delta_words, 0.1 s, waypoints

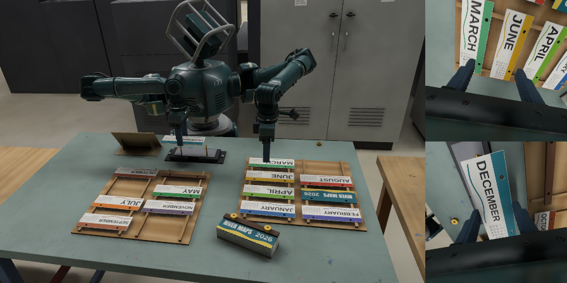R -154 597 1044, 0 100 -1, -20 -1 -98, 55. L 138 599 919, -1 100 -1, -18 -1 -98, 70. Base. Camera 696, -4 51 86, 100 7 0

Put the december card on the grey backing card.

R right 28 down 6 away 24 tipaway 0 close 6 L left 1 tipaway 0 B500500500
